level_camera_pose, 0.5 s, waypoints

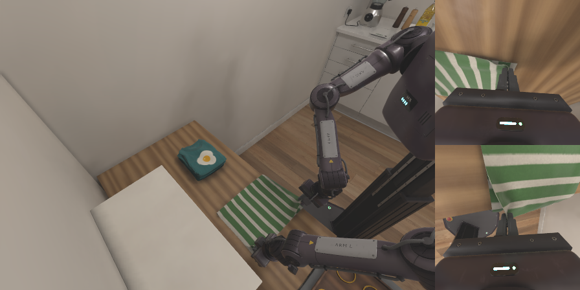R 365 895 446, -20 96 22, -63 -29 72, 2. L 130 897 233, -25 93 26, -71 0 -71, 2. Base. Camera 1725, -2 75 66, 100 3 0
R591724362480596522437471572002 L533724308475593526429500429002 B500500500

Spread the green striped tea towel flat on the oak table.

R592725361481596522437471572017 L532725308476594524429500430017
